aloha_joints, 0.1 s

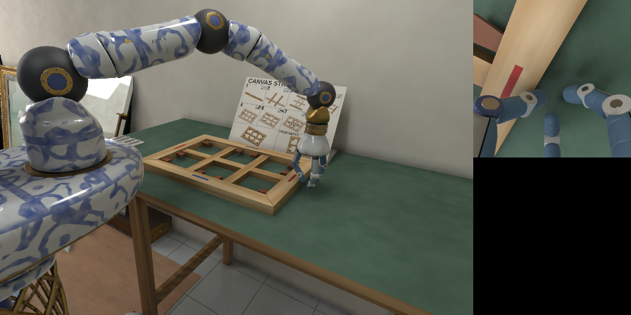R joints 22 69 -32 61 35 59 35, 534 -372 30, -1 0 -100, 1 -100 0, 24, tips 0 -15 144, 19 11 146, -20 11 146. Torso joints 590. Base. Camera -217 -581 404, 79 49 -38, 54 -84 3
[0.385, 1.198, -0.563, 1.073, 0.606, 1.028, 0.607, 0.17, 0.000, -0.015, 0.144, 0.019, 0.011, 0.146, -0.020, 0.011, 0.146, 0.590, 0.000, 0.000, 0.000]

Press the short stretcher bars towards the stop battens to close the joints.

[0.378, 1.191, -0.562, 1.088, 0.607, 1.021, 0.607, 0.23, 0.000, -0.029, 0.150, 0.020, 0.011, 0.146, -0.019, 0.012, 0.146, 0.589, 0.000, 0.000, 0.000]
